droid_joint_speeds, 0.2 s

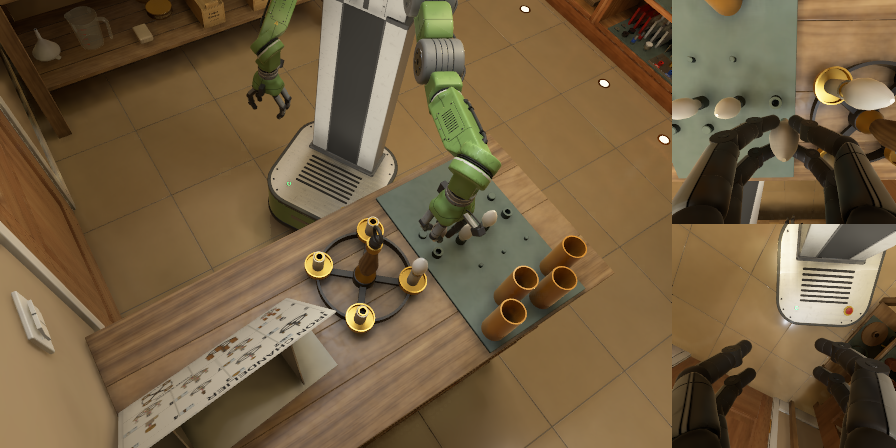R joints -9 -31 -9 105 158 76 73, 172 -185 702, 0 0 -100, -8 100 0, 70, tips 18 -43 147, 18 43 147, -18 43 147, -18 -43 147. L joints 33 5 58 41 132 131 -113, 487 464 989, 0 0 -100, 84 -54 0, 9, tips 19 12 146, 18 -13 146, -18 -14 146, -18 14 146. Torso joints 828. Base. Camera 1132 437 2029, -45 -16 -88, -46 88 8

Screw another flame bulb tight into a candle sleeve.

[0.01, 0.00, 0.00, 0.00, 0.00, 0.00, -0.01, 0.44, 0.000, 0.000, 0.000, 0.000, 0.000, 0.000, 0.000, 0.000, 0.000, 0.000, 0.000, 0.000, -0.13, -0.05, 0.08, 0.12, -0.20, 0.27, 0.65, 1.00, 0.000, 0.000, 0.000, 0.000, 0.000, 0.000, 0.000, 0.000, 0.000, 0.000, 0.000, 0.000, 0.000, 0.000, 0.000, 0.00]
